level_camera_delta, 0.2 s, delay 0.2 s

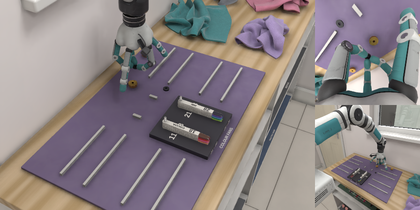R -59 656 895, 0 100 0, -82 -1 57, 12, tips 0 -13 132, 100 -32 139, 9 12 132, -9 12 132, -100 -33 139. Base. Camera 713, 0 67 74, 100 -1 0

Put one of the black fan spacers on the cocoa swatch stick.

R533482414500449499488t500502498i492502505m499498498r502498498l507502504 B500500500
